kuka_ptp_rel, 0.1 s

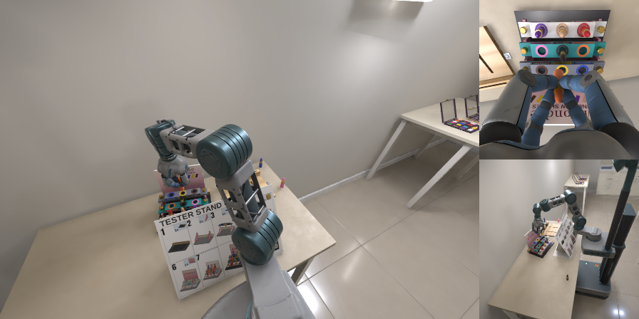R joints 10 -39 15 95 14 64 -14, 601 135 210, 14 -4 -99, 85 52 10, 11, tips 0 -15 157, 15 0 158, 0 15 157, -15 0 157. Torso joints 574. Base. Camera 17 126 757, 70 -33 -63, -43 -90 0

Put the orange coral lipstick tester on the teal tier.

PTP_REL {A1 -1.45, A2 0.19, A3 2.07, A4 -0.98, A5 -0.49, A6 -0.66, A7 1.60}
GRIP(0.0)
